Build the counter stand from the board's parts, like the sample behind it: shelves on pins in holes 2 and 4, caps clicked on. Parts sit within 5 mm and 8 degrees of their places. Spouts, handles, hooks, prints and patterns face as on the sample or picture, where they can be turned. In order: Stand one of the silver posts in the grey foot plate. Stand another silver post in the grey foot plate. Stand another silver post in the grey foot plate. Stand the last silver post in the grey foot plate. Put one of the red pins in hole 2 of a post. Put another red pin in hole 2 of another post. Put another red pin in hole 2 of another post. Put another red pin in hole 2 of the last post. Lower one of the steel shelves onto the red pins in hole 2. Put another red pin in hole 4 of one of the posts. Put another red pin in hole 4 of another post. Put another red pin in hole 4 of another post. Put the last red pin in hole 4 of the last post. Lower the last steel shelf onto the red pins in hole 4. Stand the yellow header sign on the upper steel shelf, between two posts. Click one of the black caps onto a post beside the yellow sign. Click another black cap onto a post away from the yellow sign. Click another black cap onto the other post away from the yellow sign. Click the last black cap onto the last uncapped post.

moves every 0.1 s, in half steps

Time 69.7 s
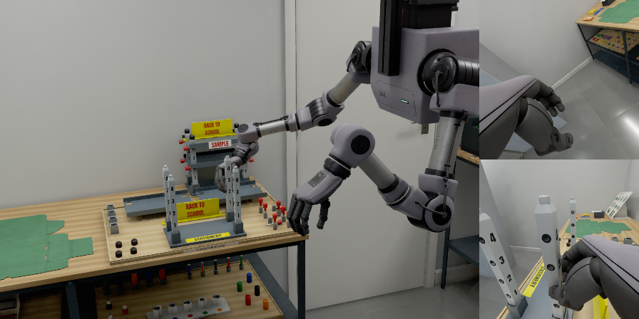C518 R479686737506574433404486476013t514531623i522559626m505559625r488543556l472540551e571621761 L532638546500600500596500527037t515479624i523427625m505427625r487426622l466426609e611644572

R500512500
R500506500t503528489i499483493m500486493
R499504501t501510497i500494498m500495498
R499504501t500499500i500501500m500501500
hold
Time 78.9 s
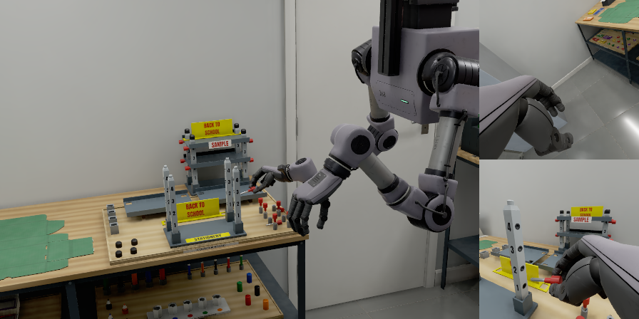C518 R503688741429571497465469588011t515535624i522561625m505560625r488542556l472540551e622640738 L532638546500600500596500527037t515479624i523427625m505427625r487426622l466426609e611644572

R470500505482512516500
R477500504486508512500
R486500503492506506500
hold
hold
hold
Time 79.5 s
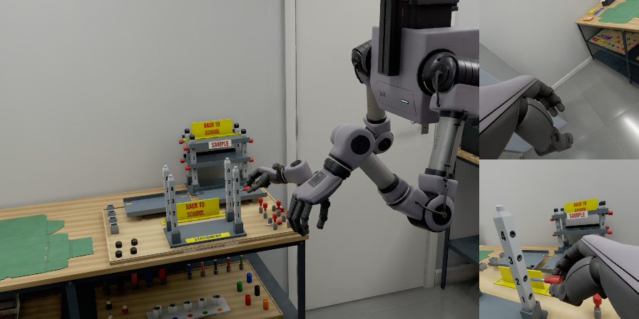C518 R498688742424565496473474593011t515535624i522561625m505560625r488542556l472540551e617642737 L532638546500600500596500527037t515479624i523427625m505427625r487426622l466426609e611644572

R499500499500502503500
R498500496499502504500
R498502493497504506500
R497502492497506506500
R494502492497506506500
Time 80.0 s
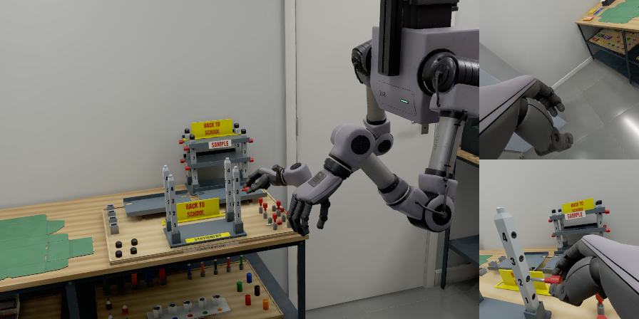C518 R498688741421562498477475594011t515535624i522561625m505560625r488542556l472540551e616643734 L532638546500600500596500527037t515479624i523427625m505427625r487426622l466426609e611644572

R491500495
R490500496
R487500496
R489500498
R493500499
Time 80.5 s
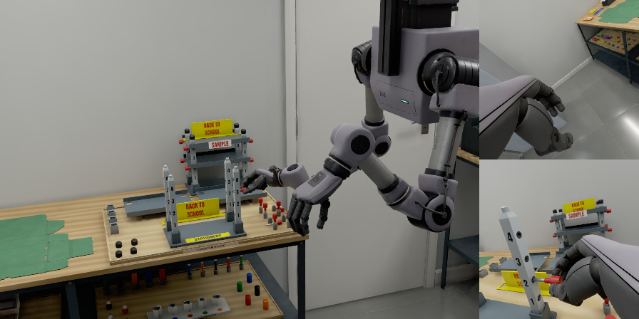C518 R495688740421561498478475594011t515535624i522561625m505560625r488542556l472540551e614644732 L532638546500600500596500527037t515479624i523427625m505427625r487426622l466426609e611644572

hold
hold
hold
R497500500500500503500
R493500499500498503500
R486502498
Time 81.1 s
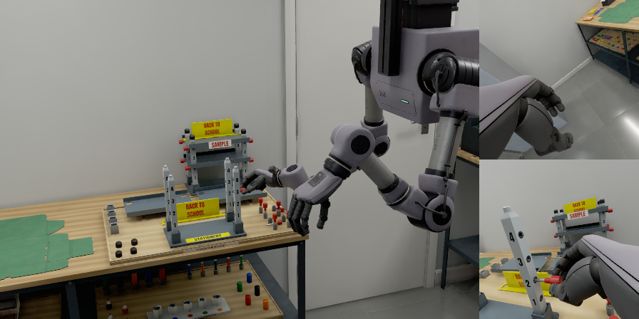C518 R493688739420560497478474594011t515535624i522561625m505560625r488542556l472540551e613644732 L532638546500600500596500527037t515479624i523427625m505427625r487426622l466426609e611644572

R480502498499498501500
R479500494499498501500
R481500494
R487500496
R493500499t502511497i500494499m500495498
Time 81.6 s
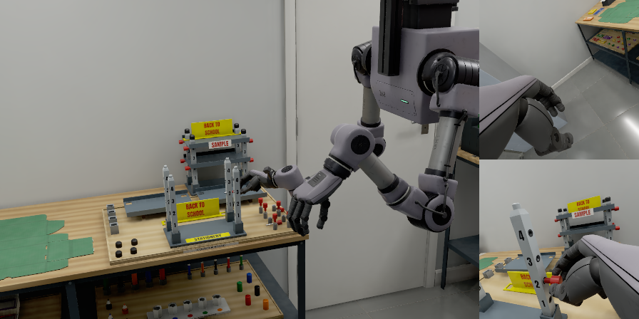C518 R489689738420559496477475594011t515535624i522561625m505560625r488542556l472540551e609645731 L532638546500600500596500527037t515479624i523427625m505427625r487426622l466426609e611644572

R496500499t501504499i500498499m500498499
R496500499t500499500i500501500m500501500
hold
Rt500499500i500501500m500501500
R500500500i500501500m500501500
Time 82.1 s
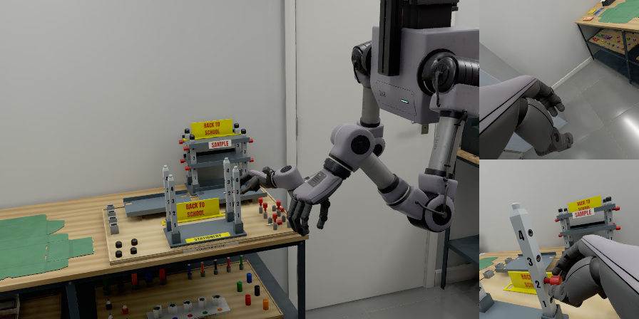C518 R488689738420559496477475594015t515532625i522563625m505562626r488542556l472540551e608646730 L532638546500600500596500527037t515479624i523427625m505427625r487426622l466426609e611644572

Rt500497500i500503500m500503500
Rt500494500i500505500m500505500r500499503l500499502
Rr500499505l500498505
Ri500502500r500499505l501498506
Ri500499500r500499506l500499505
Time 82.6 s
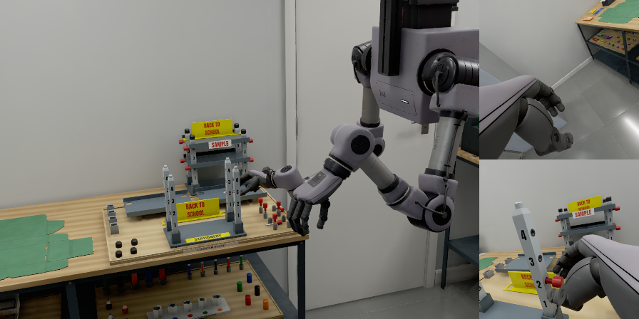C518 R488689738420559496477475594026t515527625i522568625m505567626r488541561l473538557e608646730 L532638546500600500596500527037t515479624i523427625m505427625r487426622l466426609e611644572

Ri500499500r500499505l500500503
Rr500499504l500500502
Rt500499500i500502500m500501500
R506496500t500498500m500502500
R513490501i500502500
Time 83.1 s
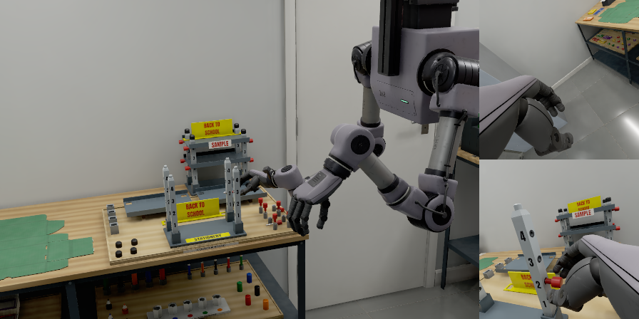C518 R489688738420559496477475594028t515525625i522569625m505568626r489540566l473538559e609646731 L532638546500600500596500527037t515479624i523427625m505427625r487426622l466426609e611644572

R521484501
R528480502501498499500
R534480502504498496500
R535482503507498490500
R530490500512496481500
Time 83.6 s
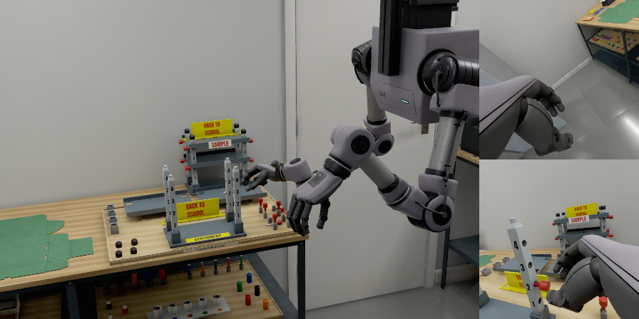C518 R497683739423564497474473593029t515525625i522569625m505569626r489540566l473538559e617643734 L532638546500600500596500527037t515479624i523427625m505427625r487426622l466426609e611644572

R523498499516494477500
R517506497519492474500
R513510498519492471500
R511510500519492471500
R508510500519492471500
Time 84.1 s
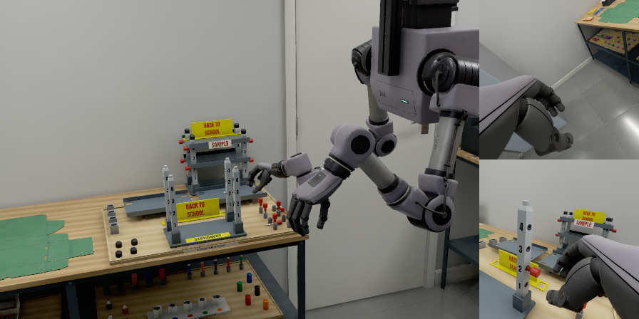C518 R502685739441580504461466585029t515525625i522569625m505569626r489540566l473538559e619643732 L532638546500600500596500527037t515479624i523427625m505427625r487426622l466426609e611644572

R507512498519492468500
R506512497519492468500
R504512498517492470500
R504512498516490468500
R504512498516490468500
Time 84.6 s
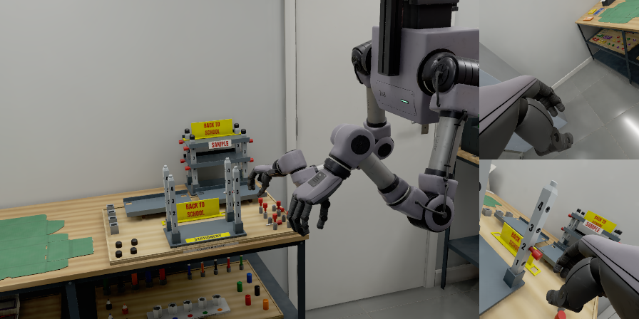C518 R505690739468593516442468575030t515525625i522569625m505569626r489540566l473538559e615645728 L532638546500600500596500527037t515479624i523427625m505427625r487426622l466426609e611644572

R504512498517490470500
R503512497517490470500
R501510499519490468500
R501510499519490468500
R503512497517490470500
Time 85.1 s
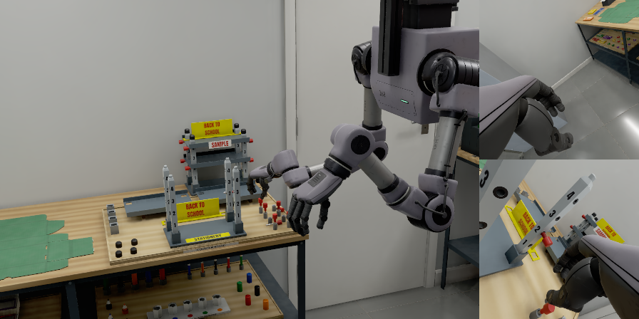C518 R507693739494595530427475564030t515525625i522569625m505569626r489540566l473538559e609648723 L532638546500600500596500527037t515479624i523427625m505427625r487426622l466426609e611644572

R503514497517492470500
R503514497520492470500
R503516497520492470500
R504518498517492470500
R504518501517492470500
